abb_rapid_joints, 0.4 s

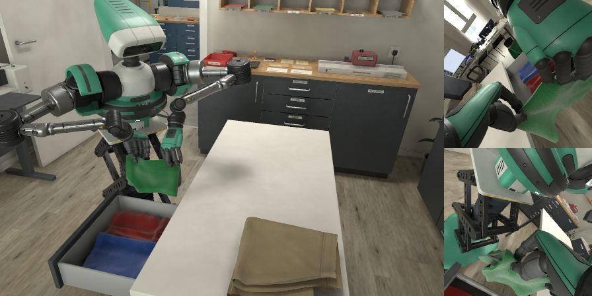R joints 75 71 -74 141 110 -68 -68, 265 -107 884, 10 8 -99, -61 79 0, 4, tips 14 33 125, 19 52 125, 7 52 127, -13 48 122, -28 49 109. L joints 111 38 -108 133 56 -55 53, 374 -18 881, 6 8 -99, -60 80 3, 4, tips 18 -33 125, 22 -52 126, 9 -52 127, -12 -47 122, -27 -49 109. Torso joints 206. Base. Camera 1323 -544 1520, -68 56 -47, 62 78 2
T_ROB_R: MoveAbsJ [75.0,71.4,-74.0,140.7,109.5,-67.8,-67.6], vmax, fine, tool0;
T_ROB_R: g_MoveTo 3.6;
T_ROB_R: Set_thumb [14.2,33.4,124.9];
T_ROB_R: Set_index [18.8,52.3,125.4];
T_ROB_R: Set_middle [7.3,51.6,127.0];
T_ROB_R: Set_ring [-13.0,47.8,122.1];
T_ROB_R: Set_little [-27.9,48.9,109.2];
T_ROB_L: MoveAbsJ [111.2,37.8,-108.2,133.3,56.4,-55.0,53.0], vmax, fine, tool0;
T_ROB_L: g_MoveTo 4.0;
T_ROB_L: Set_thumb [18.2,-32.9,125.3];
T_ROB_L: Set_index [21.7,-52.1,125.9];
T_ROB_L: Set_middle [8.7,-51.6,126.7];
T_ROB_L: Set_ring [-12.4,-46.9,121.8];
T_ROB_L: Set_little [-27.5,-49.0,109.2];
Set_torso [206.2];
Set_base [0.0,0.0,0.0];

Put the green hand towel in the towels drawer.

T_ROB_R: MoveAbsJ [70.6,73.3,-76.0,136.3,109.5,-65.9,-76.2], vmax, fine, tool0;
T_ROB_R: g_MoveTo 0.0;
T_ROB_R: Set_thumb [18.9,69.2,108.6];
T_ROB_R: Set_index [19.7,34.6,117.0];
T_ROB_R: Set_middle [5.1,38.6,120.4];
T_ROB_R: Set_ring [-12.7,46.7,121.6];
T_ROB_R: Set_little [-27.8,49.5,109.1];
T_ROB_L: MoveAbsJ [107.7,32.5,-110.2,127.0,54.8,-53.8,53.0], vmax, fine, tool0;
T_ROB_L: g_MoveTo 0.0;
T_ROB_L: Set_thumb [19.5,-69.6,108.3];
T_ROB_L: Set_index [19.0,-33.3,117.1];
T_ROB_L: Set_middle [4.7,-39.5,120.2];
T_ROB_L: Set_ring [-12.3,-46.6,121.6];
T_ROB_L: Set_little [-27.1,-48.9,109.1];
Set_base [0.0,-0.1,0.0];
